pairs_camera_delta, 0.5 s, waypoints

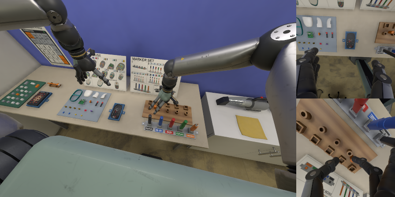R 111 34 687, 0 58 81, -80 49 -35, 29, tips 0 -24 145, 23 102 129, 0 23 146, -23 103 129. L -287 -94 534, 0 58 81, 98 17 -12, 126, tips 0 76 145, 23 -74 147, 0 -74 147, -23 -74 147. Base. Camera 708, 0 -58 -81

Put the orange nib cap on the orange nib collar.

R: position x=-43 y=-4 z=+36 rotation rx=-0.1 ry=-22.0 rz=-31.2 grip=+1 thumb thumb_x=+0 thumb_y=+0 thumb_z=+0 index index_x=+0 index_y=-1 index_z=+0 middle middle_x=+0 middle_y=+0 middle_z=+0 ring ring_x=+0 ring_y=+0 ring_z=+0 | L: position x=+0 y=+0 z=+0 rotation rx=-0.1 ry=+0.0 rz=+0.0 | base forward=+0 left=+0 turn_left=+0.0
